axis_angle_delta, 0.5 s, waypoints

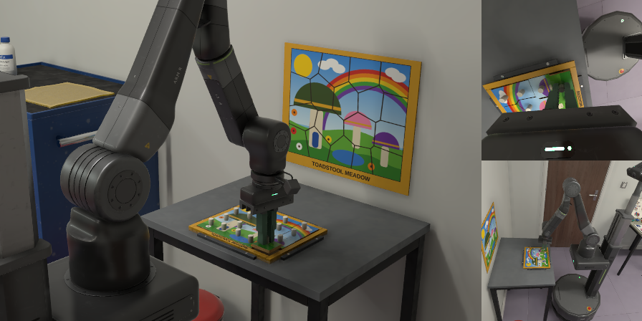R 414 -77 836, 0 0 -100, -98 18 0, 10. Base. Camera -597 -908 1454, 70 63 -32, 67 -74 1

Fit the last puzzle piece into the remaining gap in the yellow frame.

position: 0.0 0.0 -0.8; gripper: 0.0
base: 0.0 0.0 0.0
